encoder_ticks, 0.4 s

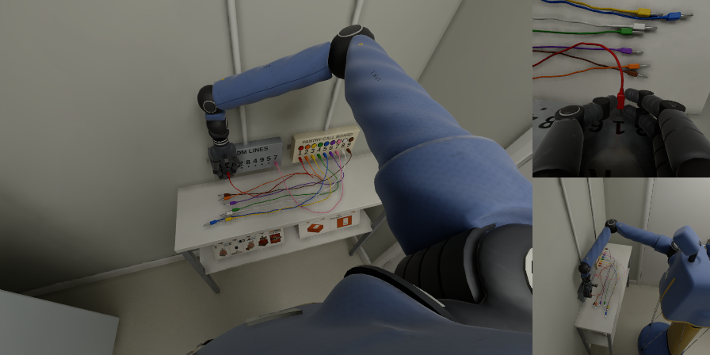R joints 96 27 -112 97 -70 2 76, 778 -103 124, 1 0 -100, 10 99 0, 8, tips 0 -17 177, 15 14 178, -15 14 178. Torso joints 838. Base. Head -22 48. Camera 132 -35 792, 62 -25 -75, -37 -93 0
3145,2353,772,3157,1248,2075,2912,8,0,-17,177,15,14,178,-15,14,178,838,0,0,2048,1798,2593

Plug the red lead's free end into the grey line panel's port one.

3147,2354,773,3158,1250,2071,2912,17,0,-21,177,15,19,178,-15,18,178,838,0,0,2048,1798,2593
